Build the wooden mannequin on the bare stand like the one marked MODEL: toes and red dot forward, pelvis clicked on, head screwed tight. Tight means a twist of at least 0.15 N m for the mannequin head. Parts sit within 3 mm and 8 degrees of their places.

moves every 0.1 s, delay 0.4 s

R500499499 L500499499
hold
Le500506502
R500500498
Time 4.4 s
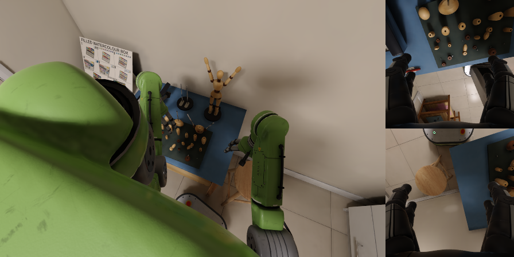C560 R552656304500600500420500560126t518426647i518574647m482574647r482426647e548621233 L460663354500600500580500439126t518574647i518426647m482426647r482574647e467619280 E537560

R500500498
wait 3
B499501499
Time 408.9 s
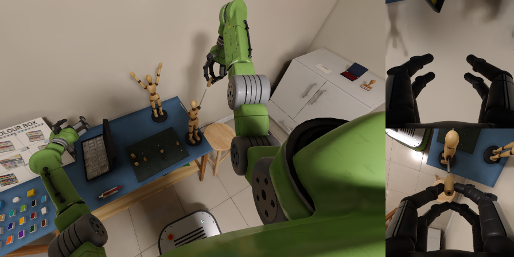C556 R523618400482598491425492566012t518486646i518513646m482506643r482494643e538576330 L361648357479534592403500478056t519536647i518464647m482464646r482536646e428622245 E477556

R494503493
R497505496
R499505498
R499507498
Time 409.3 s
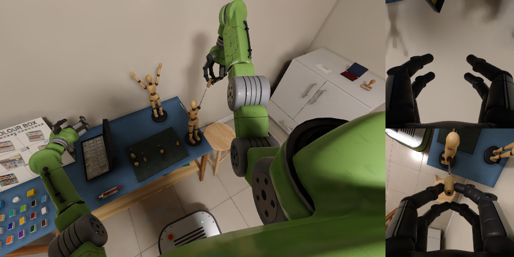C556 R522618398482598491425492566012t518486646i518513646m482506643r482494643e537576329 L361648357479534592403500478056t519536647i518464647m482464646r482536646e428622244 E477556

R497511496
R494520493
R492527492
R490533491
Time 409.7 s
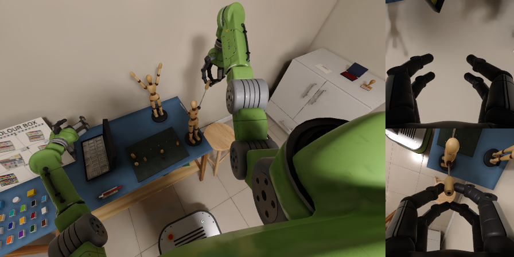C556 R520620397481598490425492566012t518486646i518513646m482506643r482494643e537578328 L361648357479534592403500478056t519536647i518464647m482464646r482536646e428622245 E477556

R489534490t500503500i500495499m500494498r500507498e495525491
R490538490t500501501i500499501m500497499r500504499e495525489
R492528493501500500500t500503500i500498500m500495499r500505499e496518490
R494521494t500497503i500508504m500505503r500495503e497517494 Le499500501
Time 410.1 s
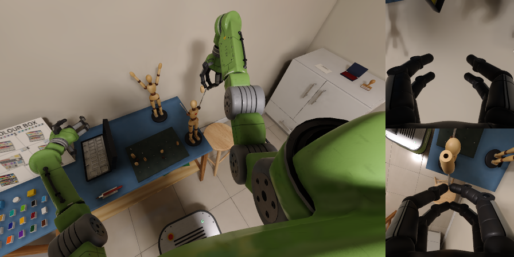C556 R518626396481598490425492566000t518493643i518504642m482506643r482494643e536584327 L360648358479534592403500478056t519536647i518464647m482464646r482536646e428622245 E477556

R496512495t500498501i500503502m500501501r500499501
R498506496t501500500i500500501m500498500r500502500
Rt500502499i500498499m500498499r500503499
R500501498i500497499m500498499
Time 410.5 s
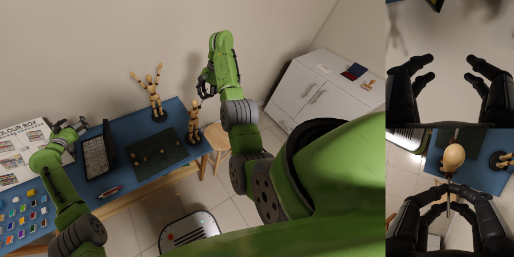C556 R514639392481598490425493566000t518493644i518503643m482506644r482494644e534593323 L361648357479534592403500478056t519536647i518464647m482464646r482536646e428622245 E477556

Ri500497499
Rt500501500m500499500r500501500
Rt500499500i500499500r500500501
Rt500499501i500501501m500500501
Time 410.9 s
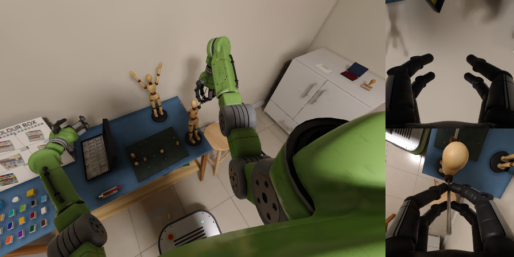C556 R513643391481598491425492566000t519491645i518507645m482507645r482493645e533596322 L361647358479534592403500478056t519536647i518464647m482464646r482536646e428622245 E477556

Rt500498501i500504501m500501501r500499501
Rm500502501r500499500
Ri500499500m500501500
Ri500501500m500501500r500499500
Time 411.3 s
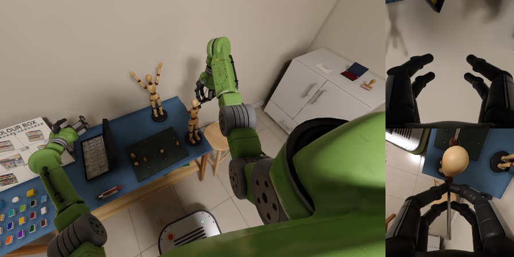C556 R513643391481598490425492566000t518492645i518505645m482507645r482493645e533596322 L361647357479534592403500478056t519536647i518464647m482464646r482536646e428622245 E477556

Ri500501500m500501500r500499500
Ri500499500m500499500
Ri500501500m500501500r500499500
hold
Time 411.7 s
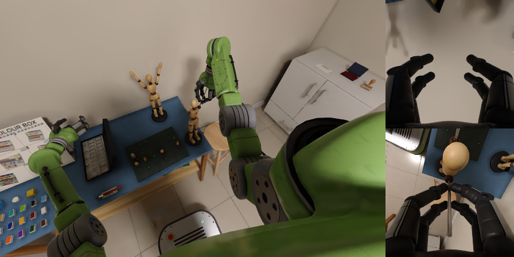C556 R513643391481598490425492566002t518490646i518508646m482509646r482492646e533596322 L361647358479534592403500478056t519536647i518464647m482464646r482536646e428622245 E477556

Ri500498500m500499500r500501500
Ri500501500m500501500r500499500
hold
Ri500498500m500499500r500501500
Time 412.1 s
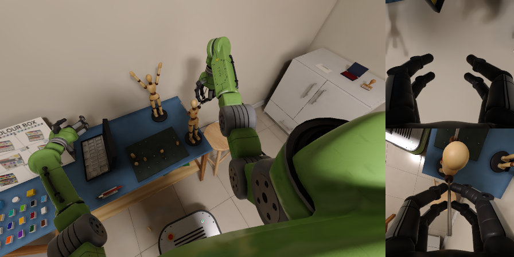C556 R513643391481598490425492566003t518490646i518509646m482509646r482491646e533596322 L361647357479534592403500478056t519536647i518464647m482464646r482536646e428622245 E477556

Ri500501500m500501500r500499500
hold
Ri500498500m500499500r500501500
Ri500501500m500501500r500500501
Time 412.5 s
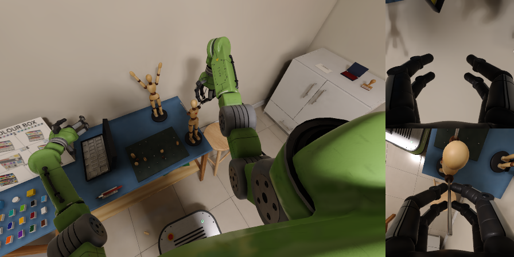C556 R513643391481598490425492566003t518490646i518509646m482509646r482490646e533596322 L361647358479534592403500478056t519536647i518464647m482464646r482536646e428622245 E477556

hold
Ri500498500m500499500r500501500
Ri500500499m500500501r500500499
hold
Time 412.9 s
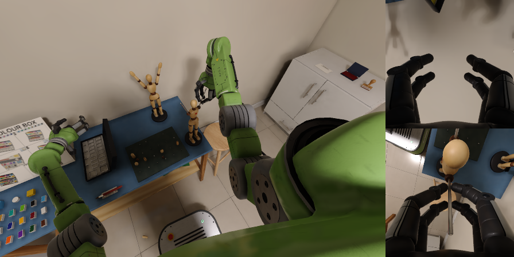C556 R513643391481598490425492566004t518490646i518510646m482510646r482490646e533596322 L361647357479534592403500478056t519536647i518464647m482464646r482536646e428622245 E477556

Ri500498500m500499500r500501500
Ri500500501m500500499r500499500
hold
Ri500497500m500499500r500501500
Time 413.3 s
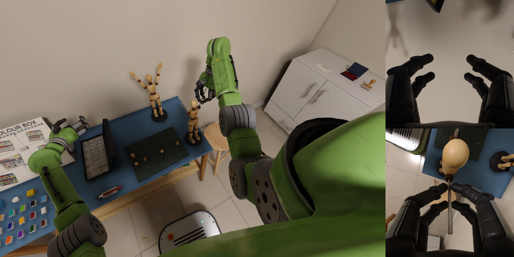C556 R513643391481598490425492566004t518490646i518510647m482509646r482491646e533596322 L361647357479534592403500478056t519536647i518464647m482464646r482536646e428622245 E477556

Ri500500499m500501500r500499500
Ri500497499m500499500r500501500
hold
Ri500498500
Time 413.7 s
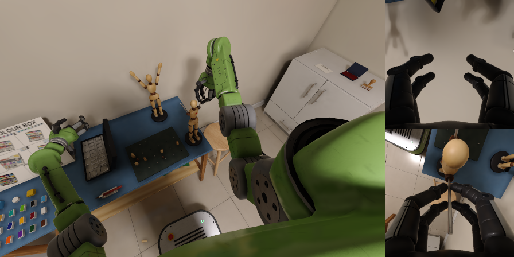C556 R513643391481598490425492566004t518490646i518510647m482509646r482490646e533596322 L361647357479534592403500478056t519536647i518464647m482464646r482536646e428622245 E477556

Ri500500501m500501500
Rt500499500i500501500r500499500
Rt500498500i500502500m500502500r500498500
Rt500497500i500503499m500503500r500497500
Rt500497500i500504500m500504500r500496500
Rt500492500i500510500m500509501r500491501
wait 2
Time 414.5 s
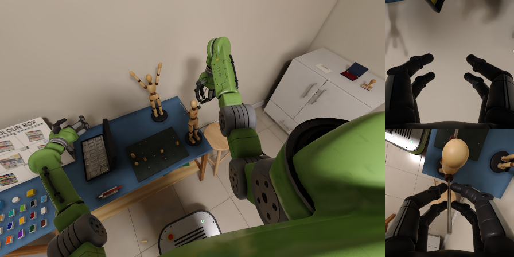C556 R513643391481598490425492566005t518489646i518510647m482510646r482490646e533596322 L361647357479534592403500478056t519536647i518464647m482464646r482536646e428622245 E477556

Rm500503500r500497500
R501497499i500501500
R503490501
R506480504
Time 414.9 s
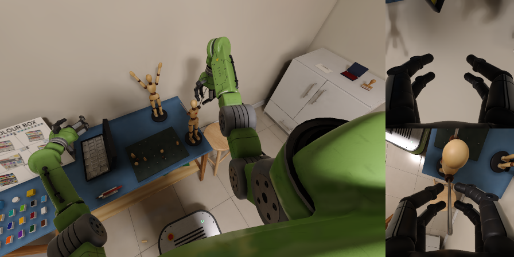C556 R513643391481598490425492566020t518482647i518517647m482517647r482483647e533596322 L361647357479534592403500478056t519536647i518464647m482464646r482536646e428622245 E477556

R510469506
R512463507
R513461508
R512465507
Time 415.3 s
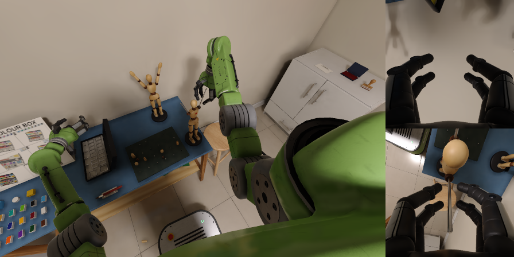C556 R513642391481598490425492566024t518480646i518520647m482520647r482480647e534595322 L361647357479534592403500478056t519536647i518464647m482464646r482536646e428622245 E477556

R509473505
R506482503
R503491501
R501496499
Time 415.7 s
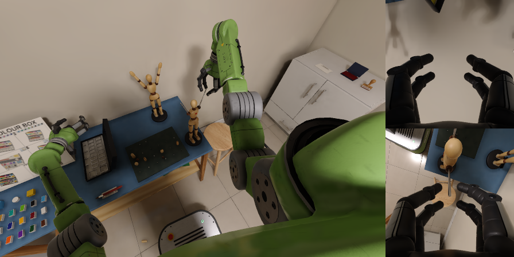C556 R517628395481598491425492566024t518480646i518520647m482520647r482480647e535584326 L361647357479534592403500478056t519536647i518464647m482464646r482536646e428622245 E477556

hold
hold
L497503489500498500500
L494509477500496500500
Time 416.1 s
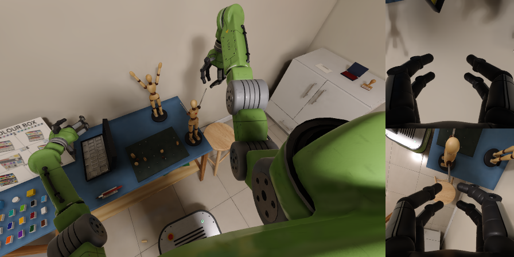C556 R520620397481598490425492566024t518480646i518520647m482520647r482480647e536577328 L361647357479534592403500478056t519536647i518464647m482464646r482536646e428622245 E477556

L490514465500493500500
L487516457500491500500
L486518453500490500500
L486520452501489500500
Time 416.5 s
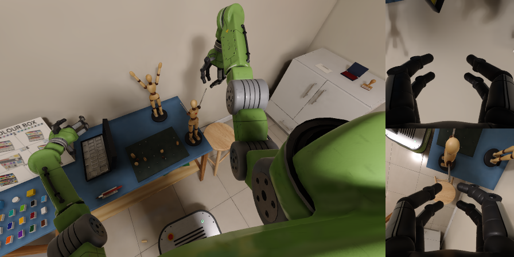C556 R520620397481598490425492566024t518480646i518520647m482520647r482480647e537577328 L360647356478534591403500477056t519536647i518464647m482464646r482536646e428622244 E477556

L485520453501489500500
L485519453500489500500
L485519453500489500500e514504486
L485519452500489500500e514502488
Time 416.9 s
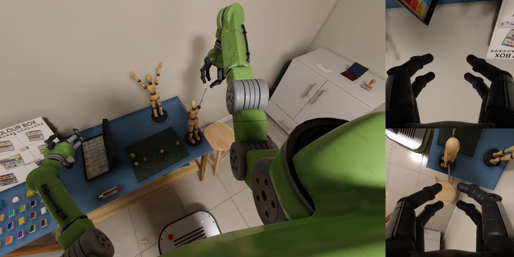C556 R520620397481598490425492566024t518480646i518520647m482520647r482480647e536577328 L355654340468535588406500466056t519536647i518464647m482464646r482536646e434626235 E477556

L485518452500490501500
L485519452500490501500
L485519452500489500500
L485519453500489500500
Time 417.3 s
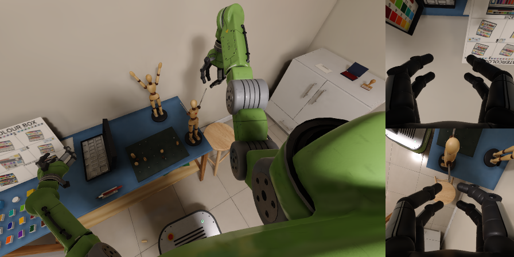C556 R520620397481598490425492566024t518480646i518520647m482520647r482480647e536577328 L348662321455535582412501452056t519536647i518464647m482464646r482536646e441629228 E477556

L485519453500489500500
L485518453500489500500
L486518454500489500500
L487517458500490500500
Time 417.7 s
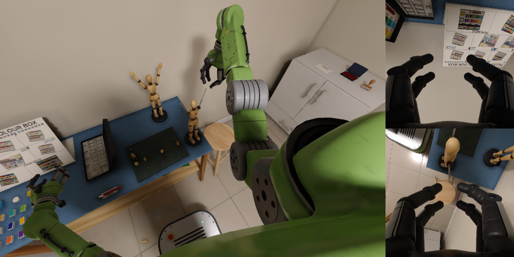C556 R520621397481598490425492566024t518480646i518520647m482520647r482480647e536578328 L342670301444534575420500440056t519536647i518464647m482464646r482536646e446632224 E477556

L490514467500492500500
L493509477500495500500
L497505488500497500500
hold
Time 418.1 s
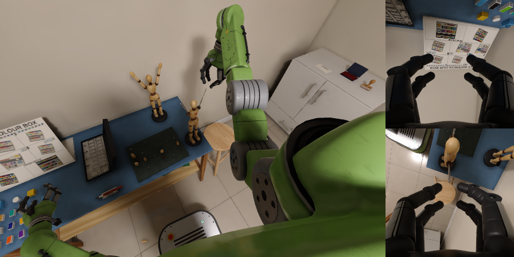C556 R520621397481598490425492566024t518480646i518520647m482520647r482480647e536578328 L335678282433534566430501429056t519536647i518464647m482464646r482536646e449634223 E477556

hold
hold
B499499500
L500499499 B495496498
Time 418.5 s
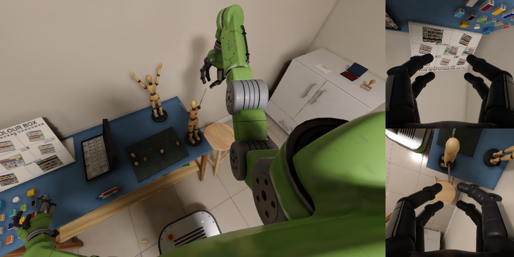C556 R520621397481598490425492566024t518480646i518520647m482520647r482480647e536578328 L332683272428534561435501424056t519536647i518464647m482464646r482536646e449636223 E477556

B486489495
B476480492
B467472489
L507494497500500501500 B459466487
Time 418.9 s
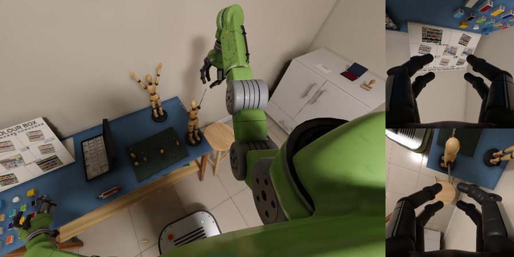C556 R520621397481598490425492566024t518480646i518520647m482520647r482480647e536578328 L332683272428534560436501423056t519536647i518464647m482464646r482536646e450636223 E477556

B453462485
B449458483
B448458483
B448459483
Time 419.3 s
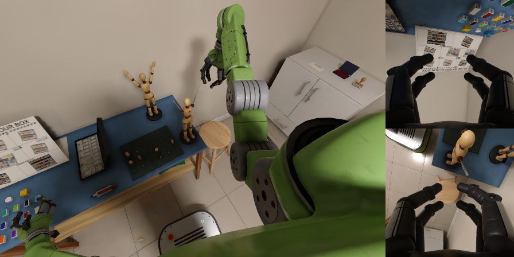C556 R521621396482598490425493566024t518480646i518520647m482520647r482480647e540577326 L334684271428535560436501423056t519536647i518464647m482464646r482536646e453636222 E477556

B451461484
B457465485
B464471488
B472477491
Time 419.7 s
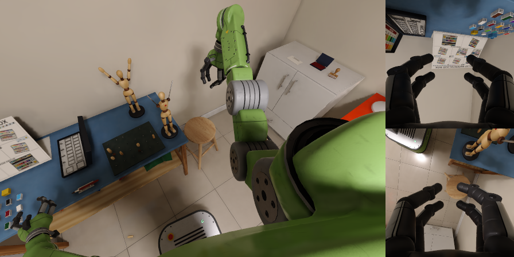C556 R520621397481598490425492566024t518480646i518520647m482520647r482480647e536578328 L332682271428534560436500423056t519536647i518464647m482464646r482536646e449636223 E477556

B482485494
hold
hold
hold
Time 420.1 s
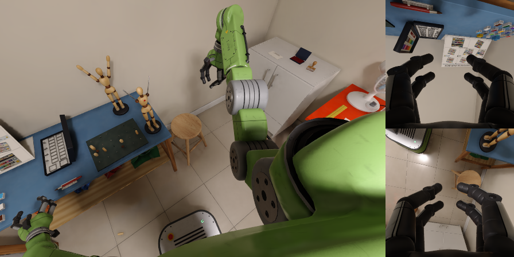C556 R519621398481598491425492566024t518480646i518520647m482520647r482480647e534578329 L331682272428534560436500423056t519536647i518464647m482464646r482536646e448636224 E477556

hold
hold
hold
hold
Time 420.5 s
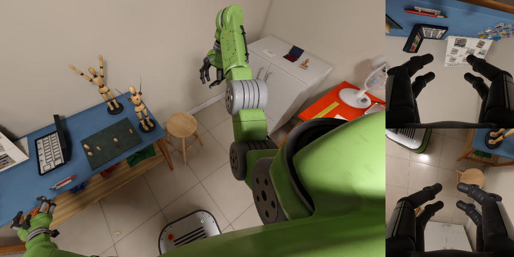C556 R519621397481598491425492566024t518480646i518520647m482520647r482480647e534578329 L331682272428534560436500423056t519536647i518464647m482464646r482536646e447636224 E477556

hold
hold
hold
hold
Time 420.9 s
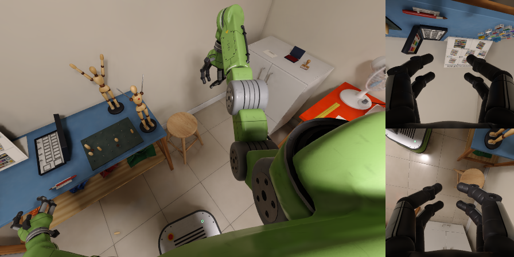C556 R520621397481598491425492566024t518480646i518520647m482520647r482480647e537578328 L333683271428534560436501423056t519536647i518464647m482464646r482536646e450636223 E477556

R501500498
R502502498 L501502498
R502505498e500506501 L501505498e500507500
R500509498e500510501 L501510499e500511500
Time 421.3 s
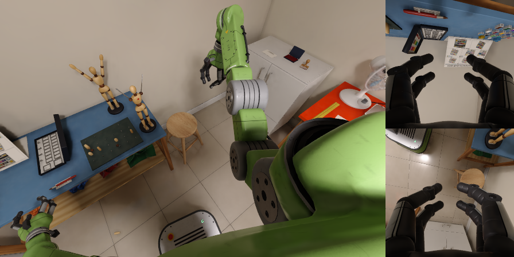C556 R520621397481598490425492566024t518480646i518520647m482520647r482480647e536578328 L332683272428534560436500423056t519536647i518464647m482464646r482536646e449636223 E477556

R499513499e499514501 L500514500e500515500
R499516499e500517501 L500517500e500517500
R500519499e500520501 L500519499e500519500
R501522499e500522501 L501522499e499520500
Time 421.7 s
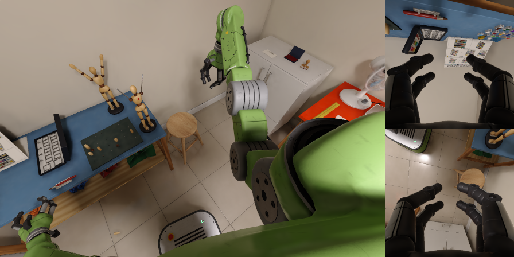C556 R520621397481598491425492566024t518480646i518520647m482520647r482480647e536578328 L332683272428534560436500423056t519536647i518464647m482464646r482536646e449636223 E477556

R501524499e500524501 L501525499e498522500
R501526498e500526501 L500525499e498524500
R500524498e500525501 L500524499e499524500
R500522499e500523501 L500523499e500523500
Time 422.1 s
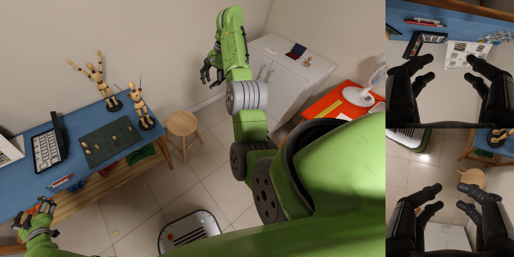C556 R520621397481598490425492566024t518480646i518520647m482520647r482480647e536578328 L332683272428534560436500423056t519536647i518464647m482464646r482536646e450636223 E477556

R500522499e500523501 L500523499e500523500
R501522498e500523501 L500522499e500523500
R501522498e500523501 L500522499e500523500
R500521499e500522501 L501522499e500523500
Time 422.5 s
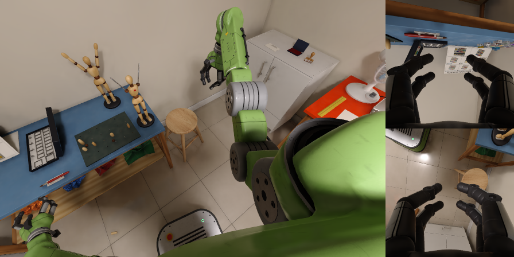C556 R520622397481598490425492566024t518480646i518520647m482520647r482480647e536579328 L332684272428534560436500423056t519536647i518464647m482464646r482536646e449637223 E477556

R500522499e500523501 L501523499e500523500
R500522499e500523501 L500523499e499523500
R500523499e500524501 L500523499e499523500
R500522499e500523501 L500522499e500523500
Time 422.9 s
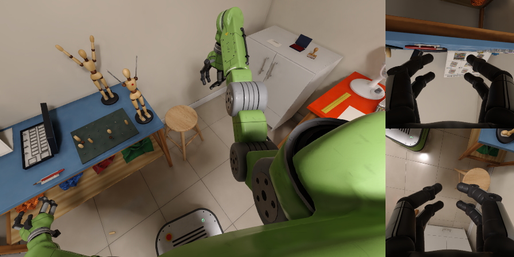C556 R520622397481598490425492566024t518480646i518520647m482520647r482480647e536579328 L332684272428534560436500423056t519536647i518464647m482464646r482536646e449637223 E477556

R500522499e500523501 L500522499e500523500
R501521499e500522501 L500521499e500523500
R501522498e500523501 L500522499e499523500
R500521498e500522501 L500522500e500522500
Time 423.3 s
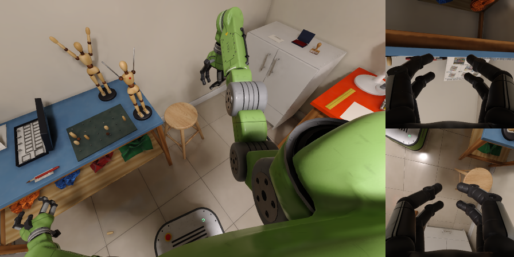C556 R520622397481598490425492566024t518480646i518520647m482520647r482480647e536579328 L332684272428534560436500423056t519536647i518464647m482464646r482536646e449637223 E477556

R500521499e500522501 L500521500e500522500
R500522499e500522501 L500522499e500522500
R501522499e500522501 L500522499e500522500
R500521499e500522501 L501521499e500522500
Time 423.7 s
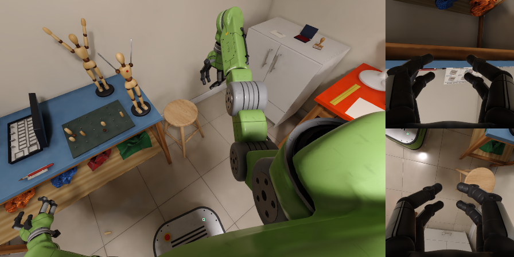C556 R520622397481598490425492566024t518480646i518520647m482520647r482480647e536579328 L332684272428534560436500423056t519536647i518464647m482464646r482536646e449637223 E477556

R500521499e500522501 L501522499e500522500
R500521499e500522501 L500522499e499522500
R501522498e500523501 L500522500e499522500
R500520499e500522501 L500520500e500521500
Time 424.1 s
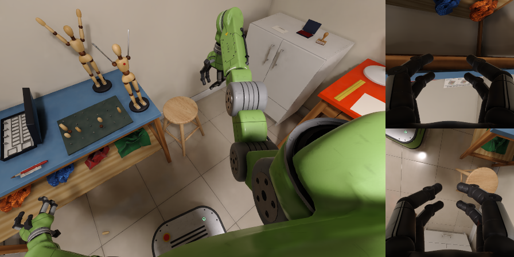C556 R520623397481598490425492566024t518480646i518520647m482520647r482480647e536579328 L332684272428534560436500423056t519536647i518464647m482464646r482536646e449637223 E477556

R500520499e500521501 L500520499e500521500
R500520499e500520501 L500520499e500521500
R501521499e500522500 L500521499e499521500
R501519499e500521501 L500520499e500521500
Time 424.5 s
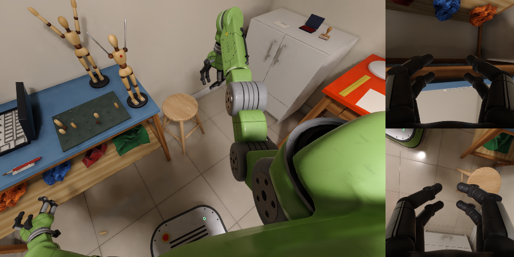C556 R520622397481598490425492566024t518480646i518520647m482520647r482480647e536579328 L332684272428534560436500423056t519536647i518464647m482464646r482536646e449637223 E477556

R500520499e500521501 L500521499e499521500
R500520499e500521501 L500521500e500521500
R500522499e500522501 L500521500e500521500
R500520499e500521501 L500520499e500521500
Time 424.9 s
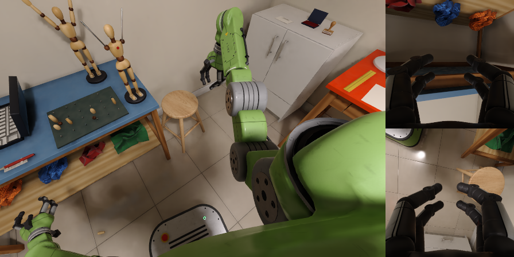C556 R520623397481598490425492566024t518480646i518520647m482520647r482480647e536579328 L332684272428534560436500423056t519536647i518464647m482464646r482536646e449637223 E477556

R500520499e500521500 L501520499e500521500
R500520499e500521500 L500520499e500521500
R500521499e500522501 L500521500e500521500
R500519499e500520501 L500520500e500520500
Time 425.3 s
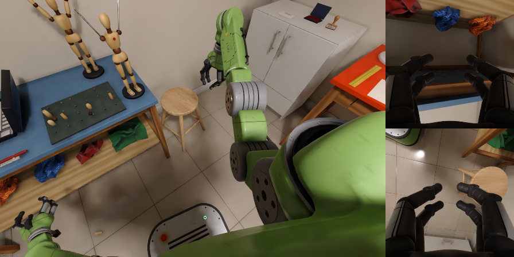C556 R520623397481598490425492566024t518480646i518520647m482520647r482480647e536579328 L332685272428534560436500423056t519536647i518464647m482464646r482536646e449637223 E477556

R501518499e500519501 L501519500e500520500
R501515499e500517501 L500516499e501519500
R500513499e500515501 L500513499e501517500
R500509499e500511501 L500509499e500513500
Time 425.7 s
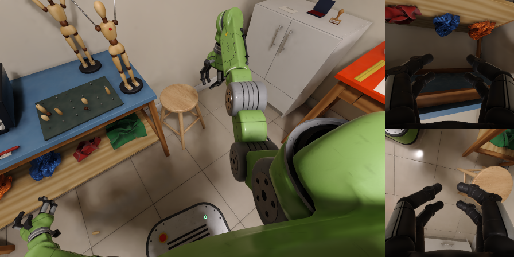C556 R520623397481598490425492566024t518480646i518520647m482520647r482480647e536579328 L332684272428534560436500423056t519536647i518464647m482464646r482536646e449637223 E477556

R500506499e500507501 L500506500e500508500
L500503500
hold
hold
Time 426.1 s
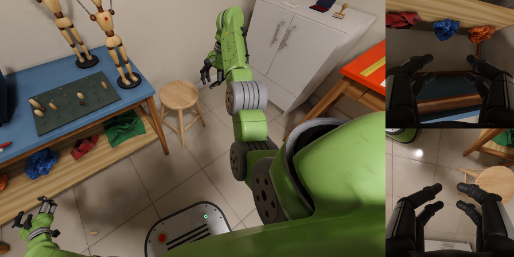C556 R520622397481598491425492566024t518480646i518520647m482520647r482480647e536579328 L332684272428534560436500423056t519536647i518464647m482464646r482536646e449637223 E477556

R500501499e500502500 L500501499e500501500
R500504499e500505500 L500504499e500504500
R500508499e500509500 L500509499e500509500
R500513499e500514500 L501514499e500514500
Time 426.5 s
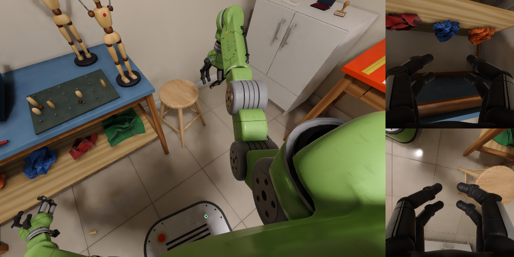C556 R520621397481598491425492566024t518480646i518520647m482520647r482480647e536578329 L332683272428534560436500423056t519536647i518464647m482464646r482536646e449637223 E477556

R500518499e500518500 L501518500e499516500
R500522499e500521500 L500522500e498518500
R501522499e500522500 L500522500e498519500
R501520499e500521501 L500520499e499520500
